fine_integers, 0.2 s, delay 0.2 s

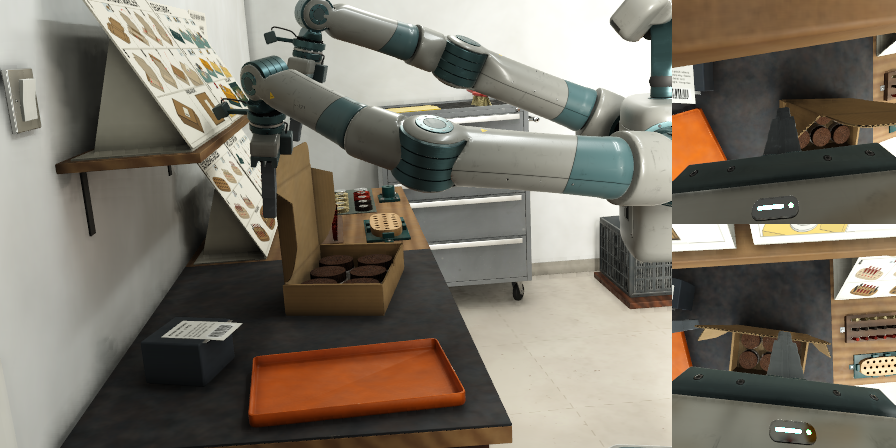R 804 -17 342, 26 1 -97, 1 -100 0, 0. L 794 217 229, 15 -24 -96, 16 -95 27, 0. Base. Camera 333 1547 519, 24 -94 -23, -97 -23 -8
80419,-1703,34248,-31101,-114,-4140,0,79377,21737,22922,28653,2666,1830,0,0,0,0

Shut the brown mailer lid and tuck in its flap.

80233,-1812,33574,-31098,-113,-4139,0,79376,21737,23052,28656,2664,1823,0,0,2,1
